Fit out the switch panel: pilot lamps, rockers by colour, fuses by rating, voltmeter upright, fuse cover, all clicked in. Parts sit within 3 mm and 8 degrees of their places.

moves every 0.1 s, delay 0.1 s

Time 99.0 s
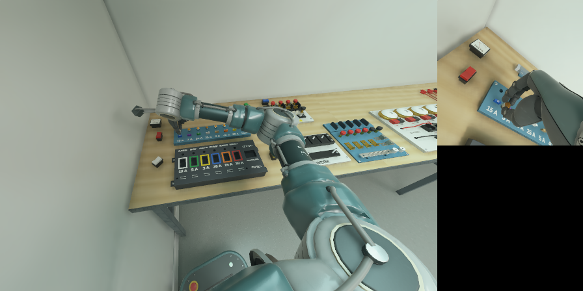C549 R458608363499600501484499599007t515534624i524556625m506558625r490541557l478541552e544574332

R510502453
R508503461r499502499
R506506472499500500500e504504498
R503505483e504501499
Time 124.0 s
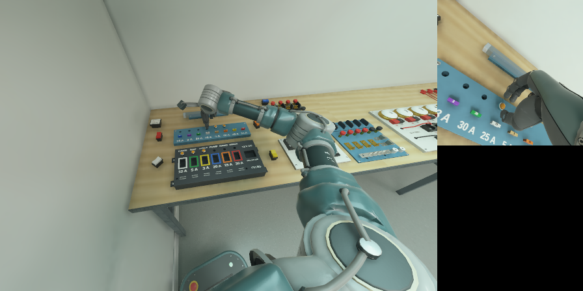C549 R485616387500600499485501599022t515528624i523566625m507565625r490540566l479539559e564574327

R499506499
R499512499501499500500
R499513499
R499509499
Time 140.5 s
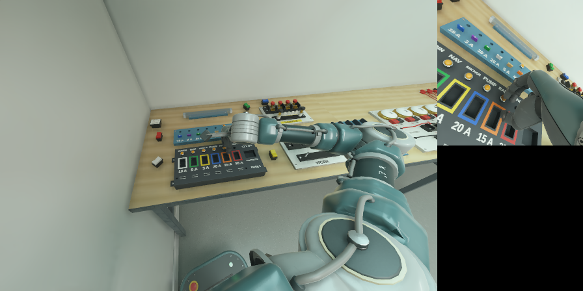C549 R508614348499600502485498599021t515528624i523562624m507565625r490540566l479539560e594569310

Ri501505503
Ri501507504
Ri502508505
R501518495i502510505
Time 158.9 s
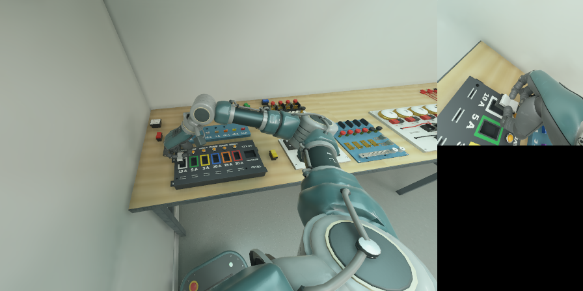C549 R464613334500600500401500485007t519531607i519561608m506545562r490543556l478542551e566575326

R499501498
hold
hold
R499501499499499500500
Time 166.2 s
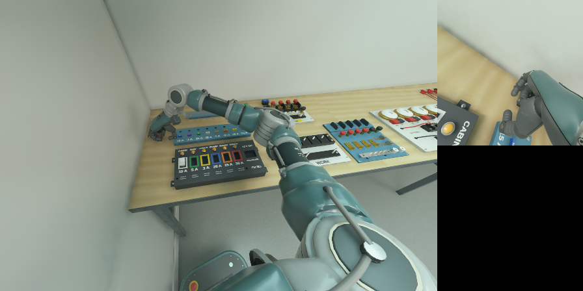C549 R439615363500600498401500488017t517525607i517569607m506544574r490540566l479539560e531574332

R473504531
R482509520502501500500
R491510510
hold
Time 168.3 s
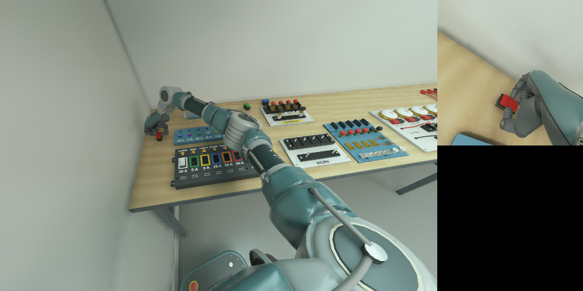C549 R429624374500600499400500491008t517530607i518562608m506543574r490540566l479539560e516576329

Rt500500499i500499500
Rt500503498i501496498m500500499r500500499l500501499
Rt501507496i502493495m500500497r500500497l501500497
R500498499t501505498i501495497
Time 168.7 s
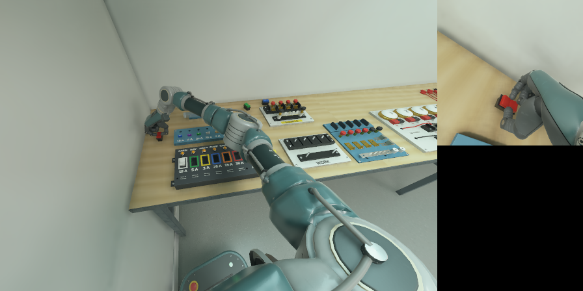C549 R429624374500600499400500491007t518530606i518560608m506544574r490540565l479539559e516576329

R500492498t500505497i501493496m500500497r500500497l501500497e499493502
R500484498t500505497m500500497r500500497l500500497
R503475497t500508496i501490495m500500497
R507470495m500500497r500501497l500501498
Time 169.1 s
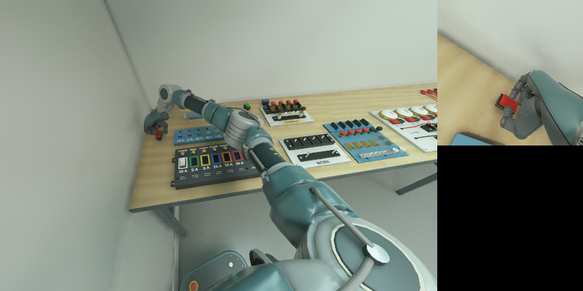C549 R429621374500600499400500491006t518531607i518561608m506544570r490540562l479539556e517574330

R518470492
R529475488500499500500t500510495i502489494m500500497r500501498l500501498
R542485484
R550495481499499500500t500511494i502488494m500500497r500501498l500501498e555502501
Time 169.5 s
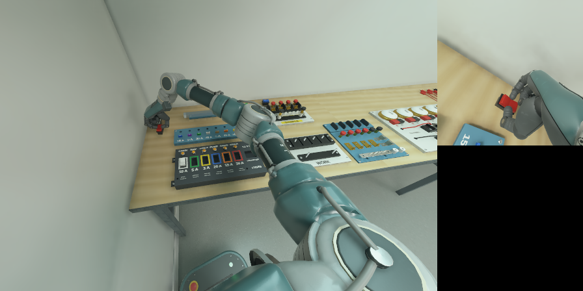C549 R438609371500600500401500490006t518531607i518561608m507544566r490541559l479540553e533571333

R553500480499499500500e557505496
R553500479e555505492
R553501479499499500500m500501498r499501499l500501499e554504488
R553500479499498500500e552501485
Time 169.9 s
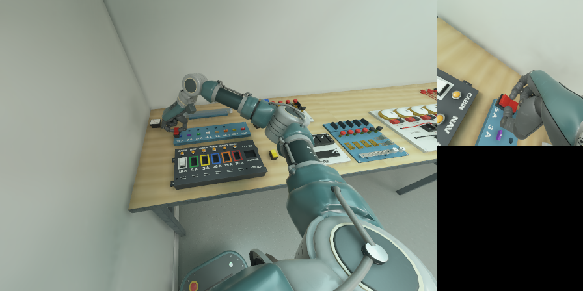C549 R460608363499600500401500489006t518531607i518560608m507544564r490542557l478541552e557572330

R554500479e552499481
R554500480e550497478
R554500480499499500500e550495474
R553501480499498500500e547492472
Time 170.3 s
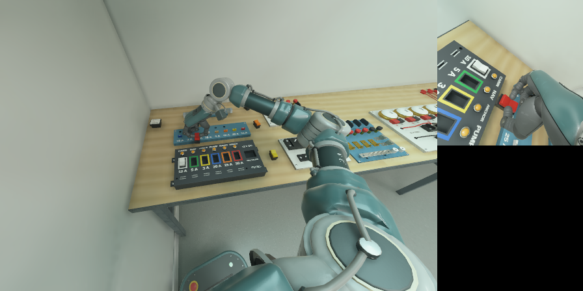C549 R480608356499600500401499487007t518531607i518560608m507545563r490542556l478542551e574572323

R553500480
R553500480499499500500
R551502481499499500500
R545505483
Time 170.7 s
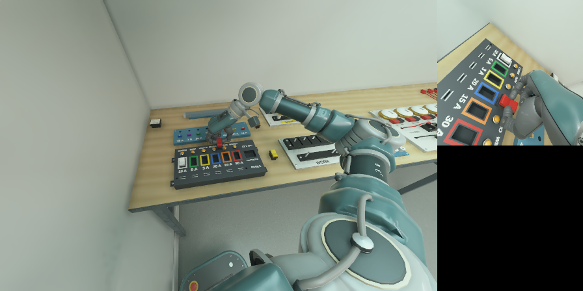C549 R502608348499600500401499486007t518531607i518560608m507545563r490542556l478542551e593567310

R532510488
R519512493
R507509497
hold
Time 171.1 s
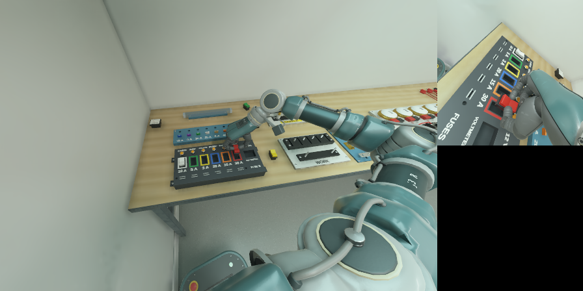C549 R517611343499600499401499485007t518531607i518560608m507545563r490542556l478542551e603563300

R499500498500499499500
hold
R500499499500500500500
hold
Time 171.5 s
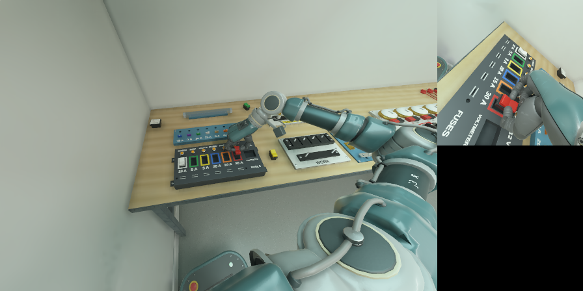C549 R517612343500600499401500484007t518531607i518560608m507545563r490542556l478542551e603563299

R500500499
hold
R499502498500498499500
R498504499499496498500
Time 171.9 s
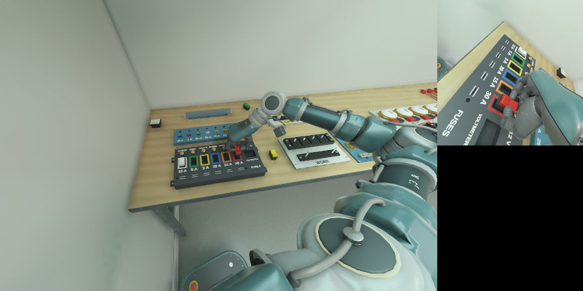C549 R518613343499600499401499484007t518531607i518560608m507545563r490542556l478542551e603562299

R499505499499497498500
R499505499
R500505498
R500505499
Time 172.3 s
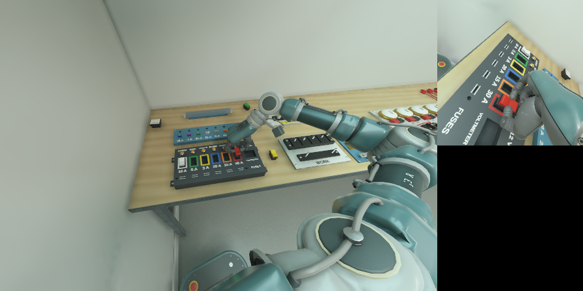C549 R517615343502600498402501481007t518531607i518560608m507545563r490542556l478542551e602564301

R499504499
hold
hold
R499505499
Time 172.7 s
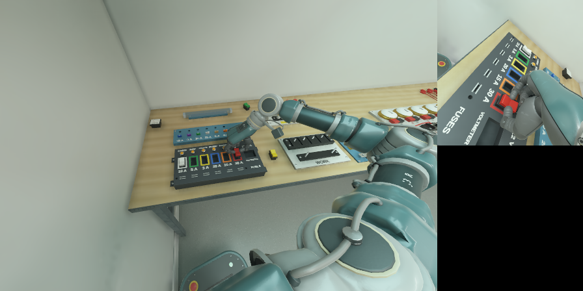C549 R517616343502600498402501481007t518531607i518561608m507545563r490542556l478542551e602564301

R499509498
R499508498
hold
R499503498t500510495i503487493r500501499
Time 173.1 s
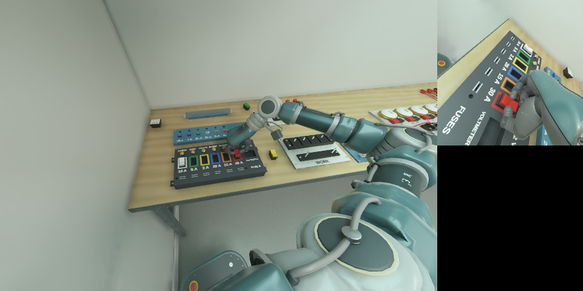C549 R517618343502600498402501481007t518531607i518561608m507545563r490542556l478542551e602564301

hold
Rt499508497i502490495
Rt499503499i499496499
Rt499500500i499501500r500499501
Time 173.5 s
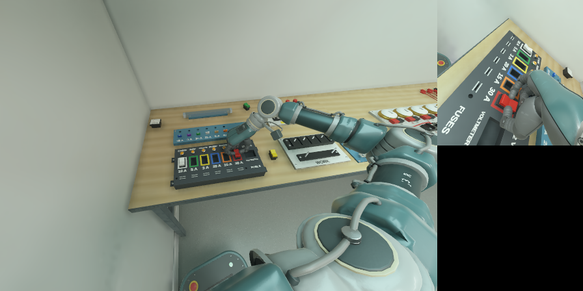C549 R517618343501600498402501481006t519531606i520560608m507545563r490543556l478542551e602564301

Rt500498500i499502500
Rt500497500i499502500
Rt500496500i499503500
Rt500495500i499507500m500500502r500500501l500499501
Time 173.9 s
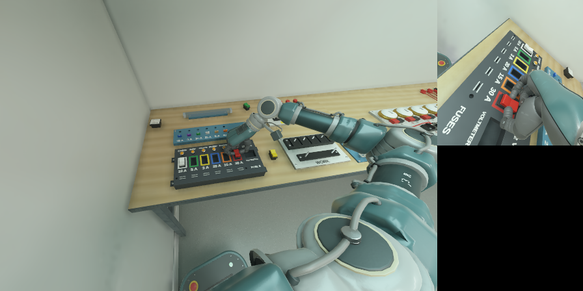C549 R517618343502600498402501481008t518530606i518561608m507545563r490542557l478542551e602565301

Ri499508501m500499506r500499504
Rt499499500r500499503l501498505
Ri500501500m500500506r500499507l501499503
R500498499i500499500m500500506l501499506
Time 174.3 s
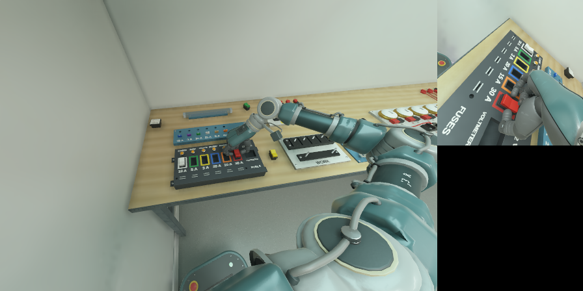C549 R517619343502600498402501481016t518525606i517569608m507544567r490541560l478541553e602565301

R500494499
R499490499m500500503r500500502l500499504
R499492499
R499496499m500500501r500500501
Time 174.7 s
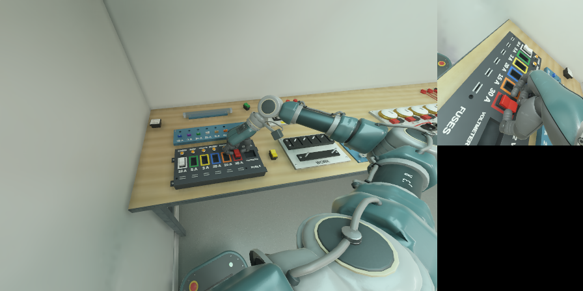C549 R517616343502600498402501481015t517526606i517568608m507544573r490540565l478539559e602564301

hold
hold
Rt500502500i500497500
Rt501505500i501495500
Ri501495500
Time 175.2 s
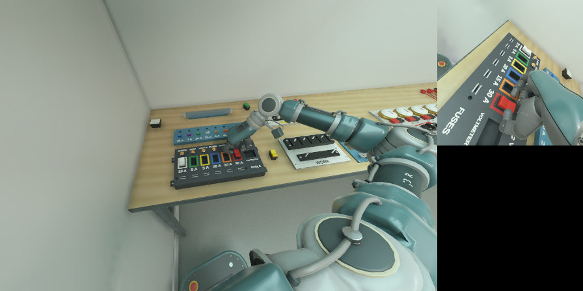C549 R517616343502600498402501481013t517527606i517567608m507544574r490540566l478539560e602564301

Ri501495500
Ri500495500
Rt500501500i501495500
Rt500502500i501495500
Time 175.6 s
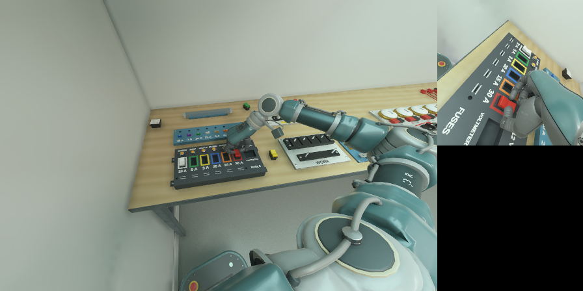C549 R517616343502600498402501481005t518531606i518559608m507544574r490540566l478539560e602564301

Rt500503500i501495500
Rt500504500i500495500
Rt500504500i500495499
Rt500504500
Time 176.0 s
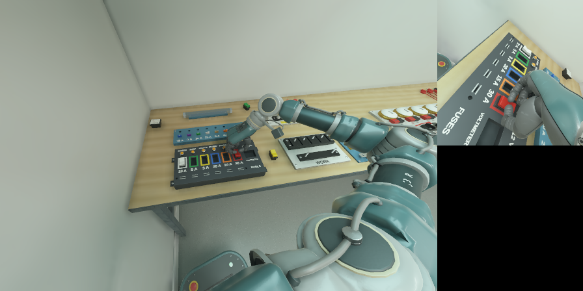C549 R517616343502600498402501481000t518535606i519553608m507544574r490540566l478539560e602564301

hold
R500500499t500503500
R500503498501502501500t500504500i500499500
R501506498502503501500t500504500
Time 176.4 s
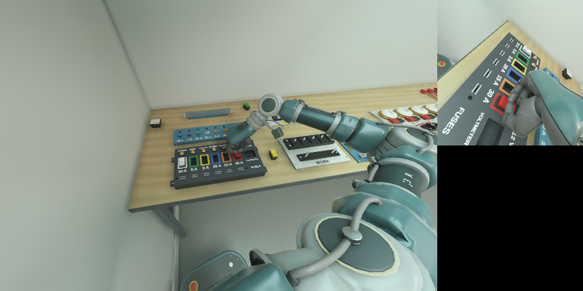C549 R517616343501600498402501482000t518539607i519552608m507544574r490540566l478539560e603564300

R501510498501502501500t500505500
R501516498t500503498i501496499m500500499r500500499l501500499
R501521499t501506496i502493496m500500497r500500497l501500497
R501521498t501509494i502490495
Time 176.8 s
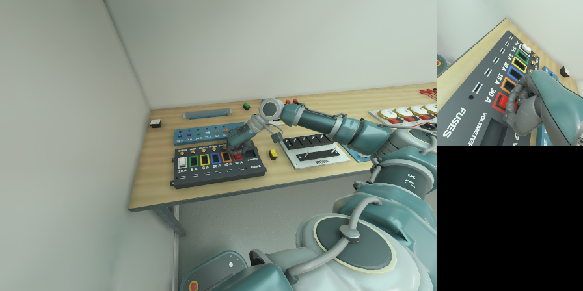C549 R517618344499600500401499484000t518541605i520551606m507544574r490540565l479539559e603564300

R502521496m500500497r500500497
Ri499492498m500500497r500500497l501501497
R502520498m500500497
Rm500500497r500500497
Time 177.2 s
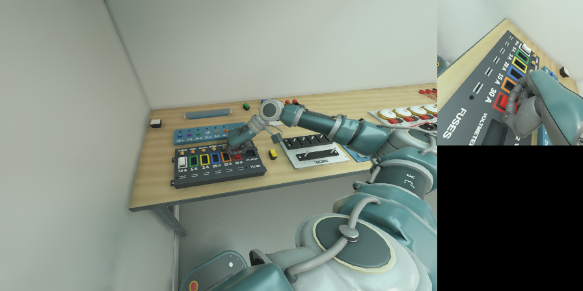C548 R517619344498600500401498484000t518540603i520550604m507544569r490540561l479540555e603564301

R502518498t501510498l500500498
R502510498t500505499i500497500m499500500r500501500l500499500
R502498498t500497502i499506503m500500502r500500502l500500503
R501484498t499492503i498511504m500501504r500500506l500499503
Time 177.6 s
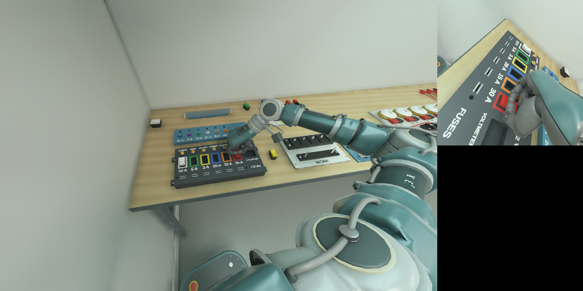C549 R518618343499600499401499484000t518540604i520551605m506544568r490541560l479539554e603564300

R500470499t499491503i498512503m500501504l500500503
R499465498i499507501m500501503r500500504
R499471498t500497500m500500502l500500502
R499484498
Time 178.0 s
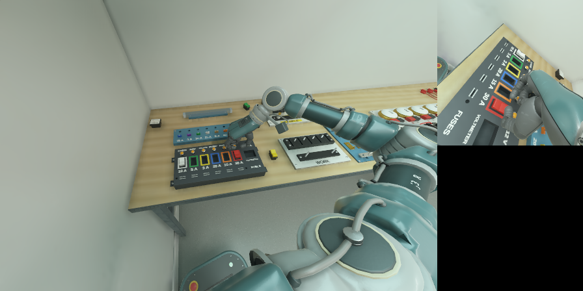C549 R518606343500600499401500484007t517531607i518563608m506545572r490540566l479539558e603562299

Rm500499501l500500502
Rm500499501
hold
Rm500500501
hold
R500497499e501496499
R500492499e501489499
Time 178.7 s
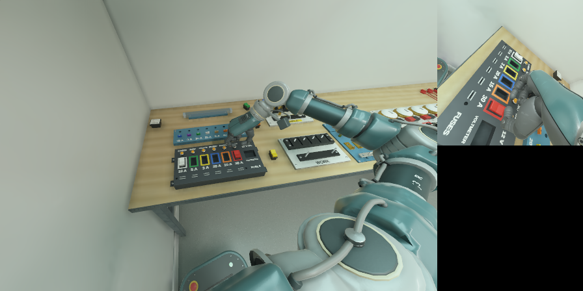C549 R518605342500600499401500484007t517531606i518563608m507544574r490540566l478539560e603562299

R499484499e501482499
R499477499e500477500
R499472499e500475500
R500471499e501475499
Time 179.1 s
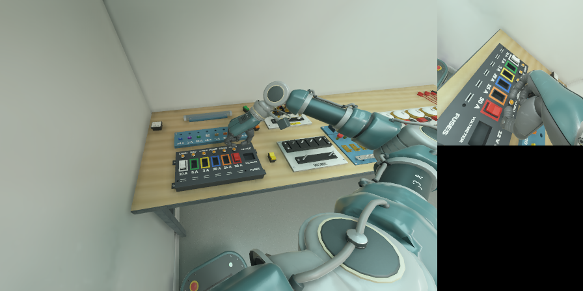C549 R518605342500600499401500484007t517531606i518563608m507544574r490540566l478539560e603561299

R500473499e501476499
R499477499e501477499
R499477498e500477499
R499480498e501477499
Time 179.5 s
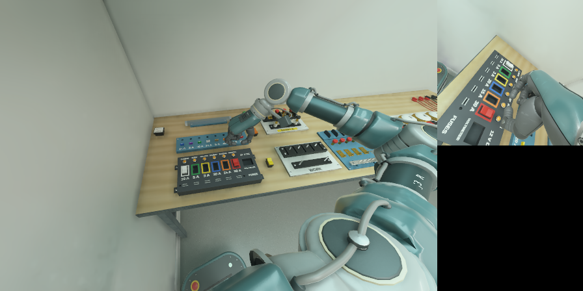C549 R518604343500600499401500484007t517531606i518563608m507544574r490540566l478539560e603560300

R499485499e501480499
R499493499
hold
hold
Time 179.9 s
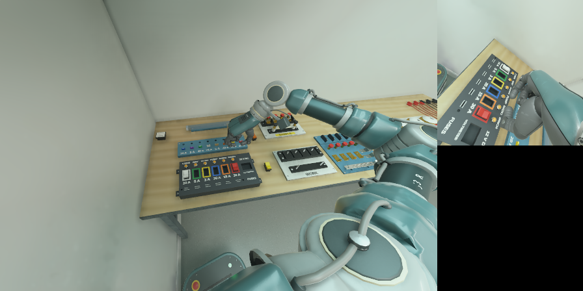C549 R518605343500600499401500484007t517531606i518563608m507544574r490540566l478539560e603561300

hold
hold
hold
B499495505
B496488513
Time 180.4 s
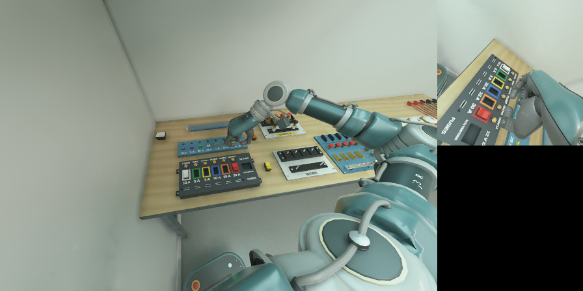C549 R518605342500600499401500484007t517531606i518563608m507544574r490540566l478539560e603561300

B493478524
B490469532
B489462539
B488457545
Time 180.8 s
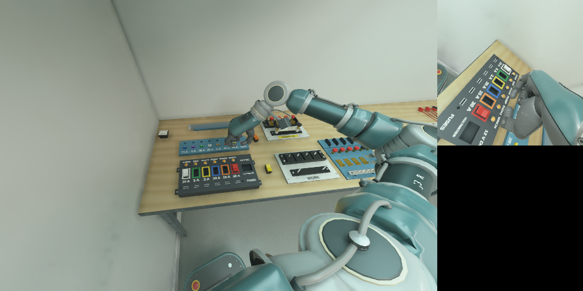C549 R518605343500600499401500484007t517531606i518563608m507544574r490540566l478539560e605561301

B487454549
B487453550
B487454549
R499499498 B488456547
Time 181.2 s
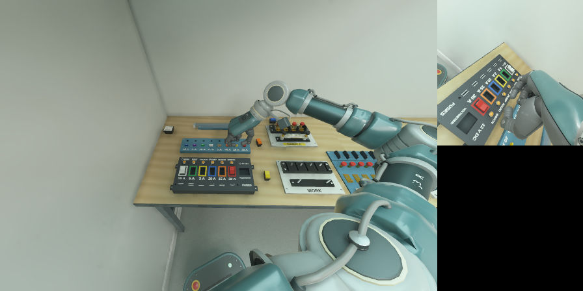C549 R518605343500600499401500484007t517531606i518563608m507544574r490540566l478539560e604561302

B489460543
B490465537
B492473529
B495482520
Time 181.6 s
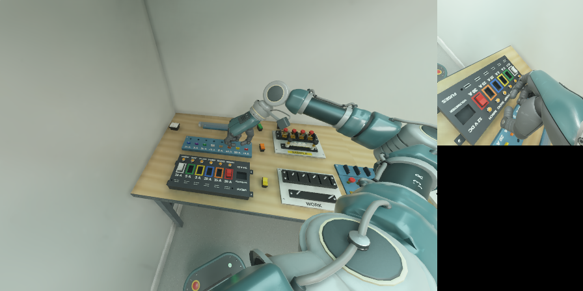C549 R517605342500600499401500484007t517531606i518563608m507544574r490540566l478539560e603561300

B497491510
hold
hold
hold
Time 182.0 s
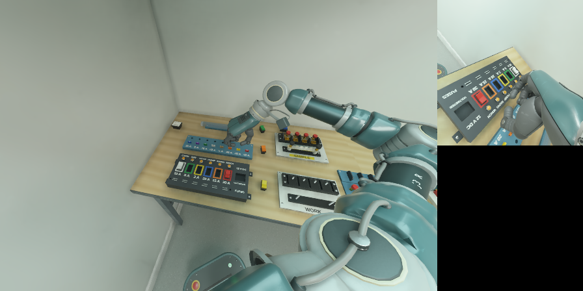C549 R517605342500600499401500484007t517531606i518563608m507544574r490540566l478539560e603561299

hold
hold
hold
hold
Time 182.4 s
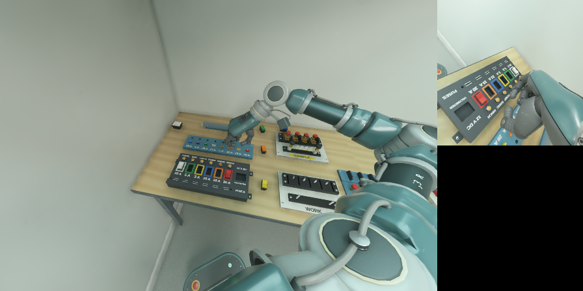C549 R518605342500600499401500484007t517531606i518563608m507544574r490540566l478539560e603561299

R500500499i500501500
R502502503500503500500t500494501i499506500
R506504509500507500500t499488500i498512500
R511507516500512500500t499488501i499511500
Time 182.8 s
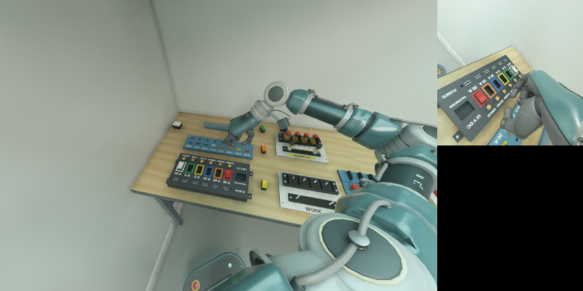C549 R519606344500600499401500486012t517528607i518566608m507544574r490540566l478539560e604561299

R515510522500516500500t499492500i499507500
R517512526500519500500
R518512528501519500500
R518513528501520500500
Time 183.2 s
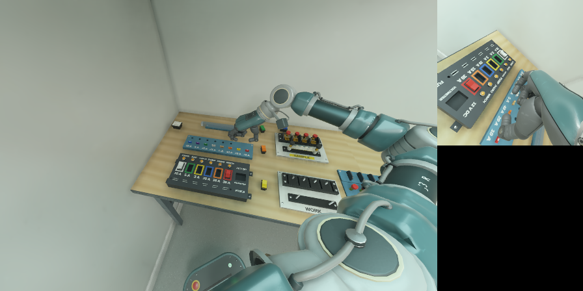C549 R526611355499600499401500514027t516518607i516575608m507544574r490540566l478539560e605560296

R518513528501520500500
R518512528501520500500
R518512528501520499500
R518513528500520499500
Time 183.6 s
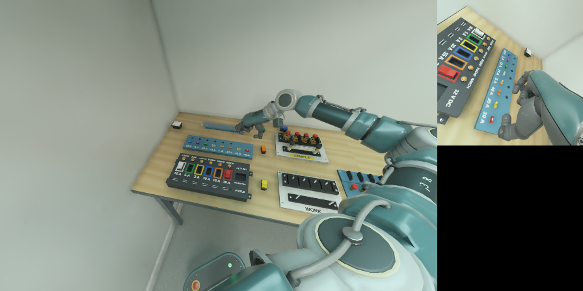C549 R533616366499600499408500539027t516518607i516575608m507544574r490540566l478539560e606560296

R518513528500520500500
R518512528501520500500
R518512528501519500500
R518512528501519500500
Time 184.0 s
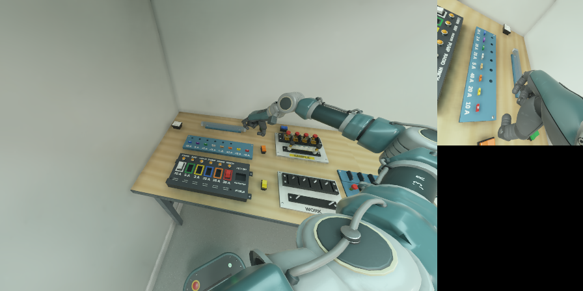C549 R541621379499600499423500564027t516518607i516575608m507544574r490540566l478539560e605562297

R518512528501520499500
R518512528501520499500
R517512528501520500500
R518512528500520500500
